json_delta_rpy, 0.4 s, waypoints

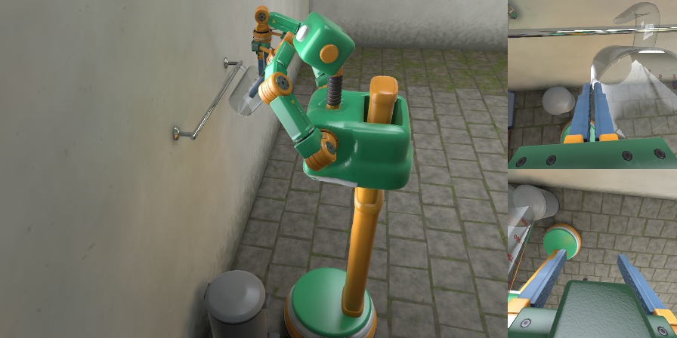R 336 -316 1106, 0 0 -100, 0 -100 0, 80. L 329 -103 1137, 58 -8 -81, 0 -100 10, 4. Camera 4 1103 1770, 22 -76 -61, -97 -23 -6

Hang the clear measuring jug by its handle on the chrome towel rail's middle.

{"right": {"rotation": {"roll": -0.1, "pitch": 0.0, "yaw": 0.0}}, "left": {"position": {"x": 63.8, "y": -2.2, "z": -71.9}, "rotation": {"roll": 0.8, "pitch": 0.7, "yaw": 0.2}, "grip": 0.00}}
